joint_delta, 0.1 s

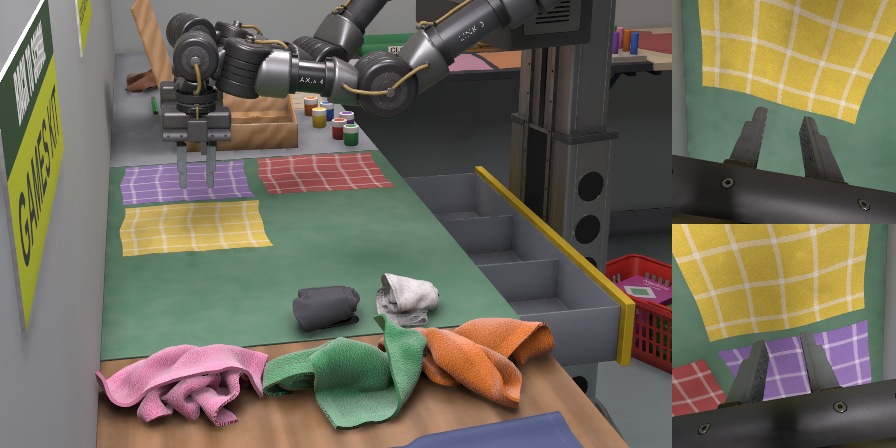R joints 43 -9 -21 70 16 -112 -71, 633 -93 918, 5 -1 -100, 97 -22 6, 33. L joints 50 -12 -9 56 -2 -104 -86, 678 99 917, 5 -2 -100, -97 22 -5, 33. Torso joints 795. Base. Camera 1101 1709 1437, -36 -87 -34, -92 39 -1

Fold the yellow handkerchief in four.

R501499503503493496505500 L500499509506472494521500 T476 B500500500
